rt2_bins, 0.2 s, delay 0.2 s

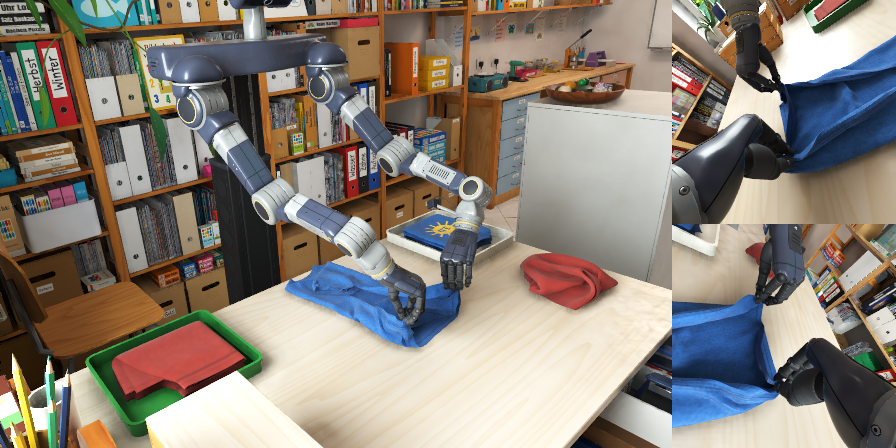R 648 -66 76, -1 0 -100, 59 81 -1, 0, tips 16 40 124, 22 50 126, 2 46 125, -13 47 121, -28 49 109. L 636 115 75, -2 0 -100, -28 96 0, 0, tips 15 -39 125, 22 -52 126, 3 -50 125, -13 -47 121, -28 -49 109. Base. Camera 1299 -831 717, -70 61 -38, 67 74 -5

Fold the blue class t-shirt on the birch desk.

0 128 128 128 128 128 128 255 128 128 128 128 128 128 128 128 128 128 128 128 128 128 128 128 128 128 128 128 128 255 128 128 128 128 128 128 128 128 128 128 128 128 128 128 128 128 128 128
